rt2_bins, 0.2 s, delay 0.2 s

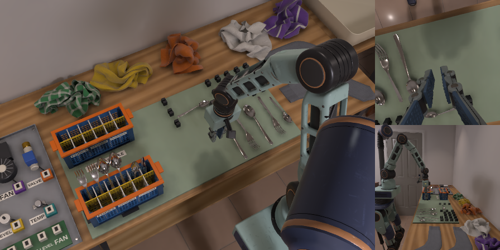R 409 26 965, 7 0 -100, -2 100 0, 16. Base. Camera -107 456 2134, 44 -27 -86, -49 -87 2

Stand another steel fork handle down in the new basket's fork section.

0 131 91 123 128 120 122 225 128 128 128
